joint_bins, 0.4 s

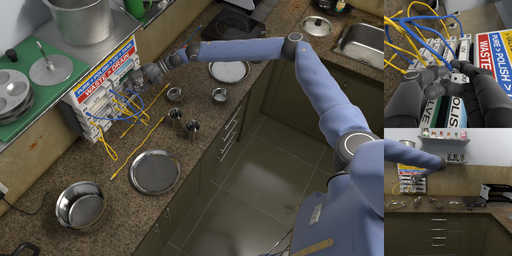R joints 74 67 -86 81 -13 24 85, 998 -495 329, 71 62 -35, 38 9 92, 0, tips 0 -10 170, 15 13 178, -15 -25 119. Torso joints 858. Base. Camera 414 370 1502, 17 -53 -83, -95 -30 0

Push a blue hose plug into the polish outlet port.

128 127 128 126 127 128 128 0 128 128 128 128 128 128 128 128 128 128 128 128 128
